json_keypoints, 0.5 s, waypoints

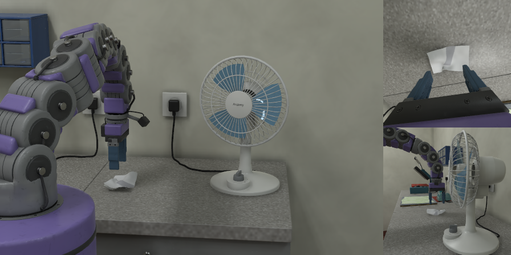R 658 146 74, 0 1 -100, -96 -28 -1, 73. Base. Camera -923 -821 638, 88 40 -24, 42 -91 0
{"arm": {"points": [657.1, 145.5, 194.2, 702.5, 158.9, 74.4, 612.6, 133.2, 73.9]}, "base": [0.0, 0.0, 0.000]}

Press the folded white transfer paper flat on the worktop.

{"arm": {"points": [656.9, 140.1, 191.4, 693.6, 158.8, 72.3, 623.1, 127.7, 70.6]}, "base": [-0.1, 0.0, 0.000]}
